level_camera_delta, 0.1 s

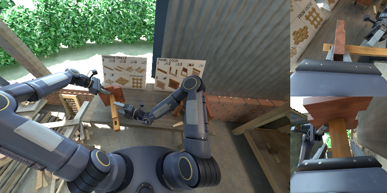R -189 559 351, -93 1 37, -1 100 -4, 78. L -256 506 452, 61 77 20, 30 1 -95, 24. Base. Camera 719, 0 78 62, 100 0 0

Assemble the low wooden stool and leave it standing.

R531498490501499495501 L500498500499500499476 B500500500
